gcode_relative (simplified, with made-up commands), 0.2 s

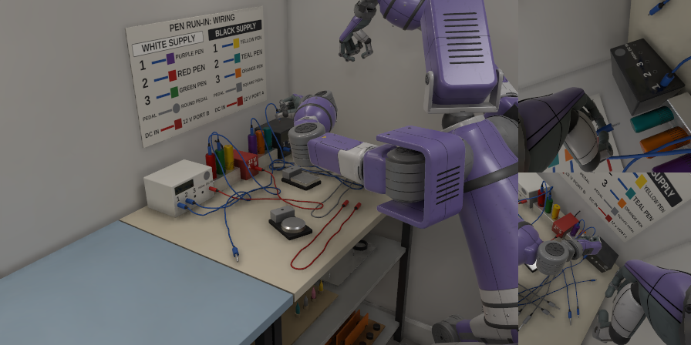R 598 -148 1158, -22 -27 -94, 90 30 -30, 13, tips 17 27 106, 18 67 107, 6 43 74, -10 40 66. L 804 37 976, 70 64 -31, -69 72 -5, 0, tips 17 -37 105, 19 -55 107, 6 -44 63, -10 -43 56. Base. Camera -523 930 1456, 78 -48 -40, -54 -84 -5

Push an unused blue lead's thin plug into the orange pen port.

T1 G91 G1 X0.0 Y0.0 Z0.0 A0.0 B0.0 C0.0 S13.3
T2 G91 G1 X21.3 Y25.1 Z-2.8 A3.5 B-4.1 C2.9 S0.0
T2 M100 (thumb) 0.1 -0.1 1.1
T2 M100 (middle) 0.0 -1.0 -0.7
